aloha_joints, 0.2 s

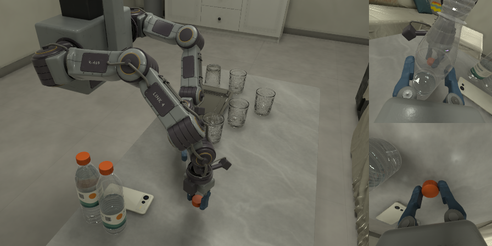R joints 103 -7 -38 60 -50 -35 -37, 498 -270 54, 0 0 -100, 93 -38 0, 30. L joints 92 -7 42 78 -27 28 -70, 457 -175 129, 54 -82 -21, -84 -55 -1, 60. Torso joints 121. Base. Camera 649 -804 701, -28 77 -58, 93 37 3
[1.613, -0.125, 0.726, 1.360, -0.474, 0.492, -1.229, 0.83, 1.802, -0.127, -0.669, 1.043, -0.866, -0.605, -0.651, 0.41, 0.121, 0.000, 0.000, 0.000]

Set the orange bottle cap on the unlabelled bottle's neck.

[1.604, -0.141, 0.732, 1.328, -0.460, 0.480, -1.217, 0.75, 1.974, -0.156, -0.672, 1.124, -0.938, -0.703, -0.601, 0.00, 0.121, 0.000, 0.000, 0.000]
